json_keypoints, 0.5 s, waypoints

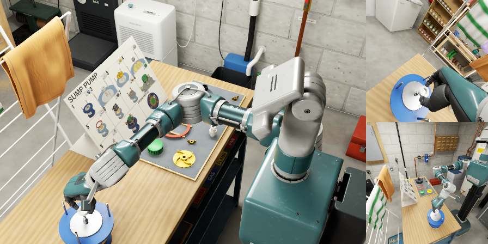R 560 125 179, 0 -1 -100, 99 16 0, 15, tips 16 27 124, 15 69 125, 6 45 64, -10 42 58, -22 42 52. Base. Camera -15 620 1194, 33 -64 -70, -89 -45 -1
{"arm": {"points": [559.9, 126.5, 299.4, 542.2, 122.7, 179.4, 577.0, 128.2, 179.3], "thumb": [15.6, 26.6, 124.2], "index": [15.4, 68.7, 125.2], "middle": [6.3, 44.8, 64.4], "ring": [-10.0, 42.0, 57.8], "little": [-21.8, 41.6, 52.1]}, "base": [0.0, 0.0, 0.000]}

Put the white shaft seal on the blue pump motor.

{"arm": {"points": [560.0, 129.0, 281.9, 550.3, 126.8, 161.9, 570.6, 130.1, 161.9], "thumb": [15.7, 34.0, 122.7], "index": [16.2, 61.6, 124.0], "middle": [6.3, 44.9, 64.4], "ring": [-10.5, 41.5, 58.4], "little": [-21.3, 41.2, 52.3]}, "base": [-0.1, -0.3, 0.000]}
